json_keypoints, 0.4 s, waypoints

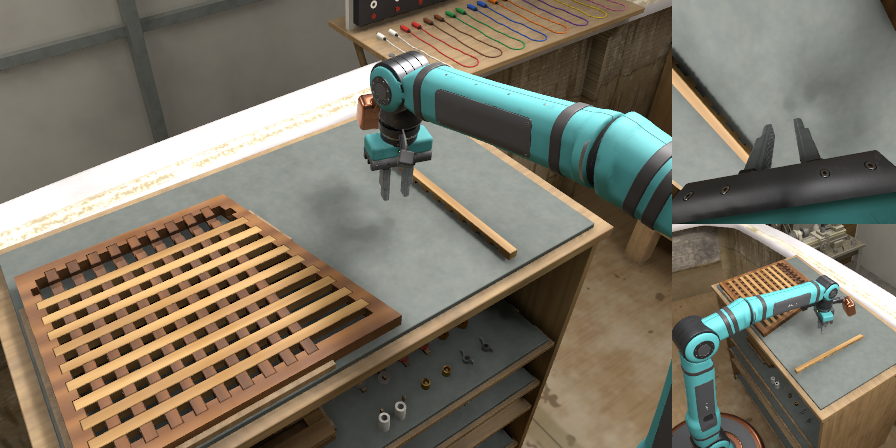R 654 194 73, 0 1 -100, 4 100 1, 28. Camera -143 564 788, 70 -22 -67, -32 -95 -2
{"arm": {"points": [654.0, 193.6, 192.9, 652.8, 170.4, 72.7, 655.0, 218.5, 73.1]}}

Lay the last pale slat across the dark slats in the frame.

{"arm": {"points": [654.7, 97.3, 182.0, 660.1, 74.3, 61.9, 649.2, 121.1, 62.1]}}
